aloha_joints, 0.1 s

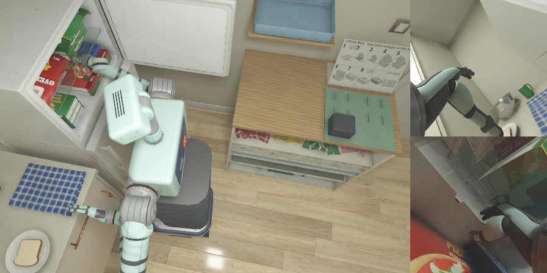R joints 15 31 18 101 16 -37 29, 563 -486 1237, 79 -24 -56, 53 -18 83, 49, tips 13 31 104, 18 96 102, 3 90 106. L joints 1 64 -65 137 73 91 -101, 316 229 1114, 88 1 -47, -47 0 -88, 81, tips 13 26 94, 17 -104 94, 4 -104 95. Torso joints 438. Base. Camera -232 382 2250, 5 -44 -90, -100 -10 -1
[0.012, 1.110, -1.142, 2.396, 1.280, 1.587, -1.768, 1.00, 0.013, 0.026, 0.094, 0.017, -0.104, 0.094, 0.004, -0.104, 0.095, 0.259, 0.532, 0.314, 1.771, 0.273, -0.639, 0.503, 0.60, 0.013, 0.031, 0.104, 0.018, 0.096, 0.102, 0.003, 0.090, 0.106, 0.438, 0.000, 0.000, 0.000]

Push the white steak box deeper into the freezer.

[0.011, 1.110, -1.142, 2.396, 1.280, 1.587, -1.768, 1.00, 0.013, 0.026, 0.094, 0.017, -0.104, 0.094, 0.004, -0.104, 0.095, 0.205, 0.517, 0.359, 1.863, 0.316, -0.709, 0.545, 0.60, 0.013, 0.031, 0.105, 0.018, 0.096, 0.101, 0.003, 0.090, 0.106, 0.438, 0.000, 0.000, 0.000]
